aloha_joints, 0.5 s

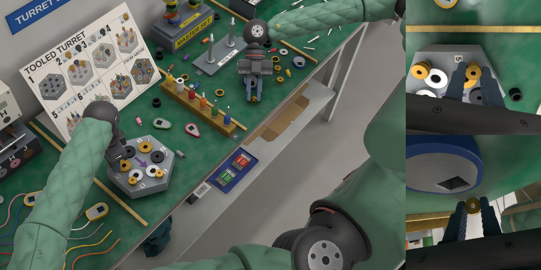R joints 86 55 -98 113 -46 75 -90, 589 -157 19, -56 53 -64, -69 -72 0, 21. L joints 115 66 -117 121 96 -81 136, 644 351 83, 0 0 -100, 99 -11 0, 22. Torso joints 450. Base. Camera -23 643 1198, 42 -40 -82, -67 -74 2
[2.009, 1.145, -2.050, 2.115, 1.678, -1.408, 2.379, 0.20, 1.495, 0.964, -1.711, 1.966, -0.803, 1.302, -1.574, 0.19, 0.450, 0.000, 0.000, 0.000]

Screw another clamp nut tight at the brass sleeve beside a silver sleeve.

[1.979, 1.149, -2.016, 2.116, 1.667, -1.422, 1.271, 0.00, 1.610, 0.955, -1.765, 2.063, -1.043, 1.267, -1.410, 0.00, 0.451, 0.000, 0.000, 0.000]
